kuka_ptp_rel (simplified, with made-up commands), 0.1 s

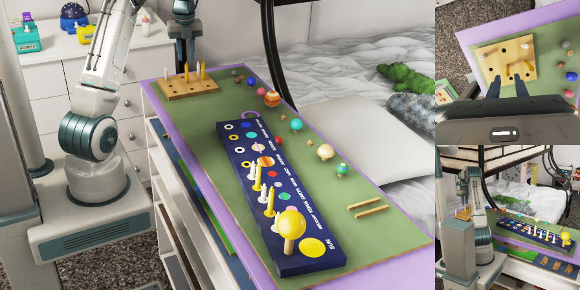R joints -40 32 6 81 -3 67 148, 468 399 126, -1 0 -100, 98 -20 -1, 29. Torso joints 543. Base. Camera -49 -999 754, 34 76 -56, 91 -42 -1

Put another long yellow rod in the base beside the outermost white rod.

PTP_REL {A1 -0.05, A2 0.73, A3 -0.13, A4 1.07, A5 -0.02, A6 -1.80, A7 -0.02}
